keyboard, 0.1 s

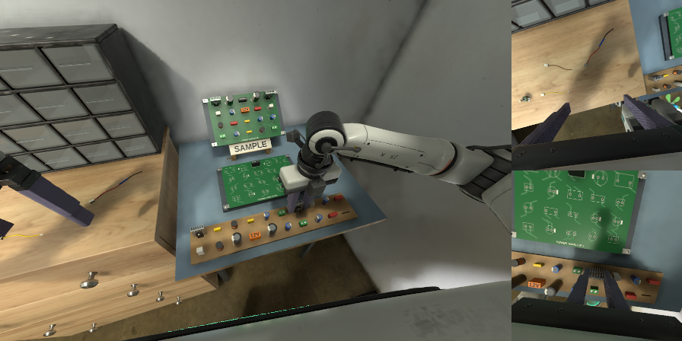R 122 444 248, 0 100 0, 96 0 27, 33. L -383 293 131, 0 100 0, 99 0 14, 128. Base. Head -8 49. Camera 1329, 0 75 66, 100 0 0

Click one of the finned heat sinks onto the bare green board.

R> r7 w2 x10
